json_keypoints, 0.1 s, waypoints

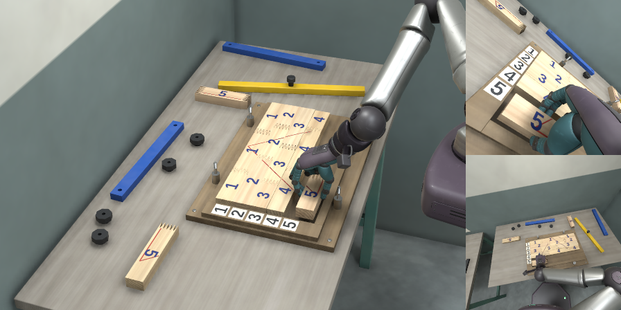R 417 70 52, 0 0 -100, 99 17 0, 36, tips 15 20 124, 23 71 125, 6 71 125, -10 43 56, -22 42 51. Base. Camera -111 1334 1148, 41 -70 -59, -87 -49 -2
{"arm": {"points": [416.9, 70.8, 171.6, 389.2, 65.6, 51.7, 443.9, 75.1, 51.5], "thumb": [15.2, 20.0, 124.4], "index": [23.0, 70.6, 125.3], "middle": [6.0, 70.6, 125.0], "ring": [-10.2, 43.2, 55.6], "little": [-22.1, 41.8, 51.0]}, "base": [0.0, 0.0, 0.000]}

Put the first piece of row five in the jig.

{"arm": {"points": [415.8, 74.1, 159.8, 395.0, 70.1, 39.9, 436.0, 77.3, 39.7], "thumb": [19.2, 59.9, 108.9], "index": [20.9, 48.6, 118.3], "middle": [5.4, 50.8, 117.0], "ring": [-10.4, 42.6, 55.7], "little": [-21.5, 41.3, 51.0]}, "base": [-0.1, 0.0, 0.001]}
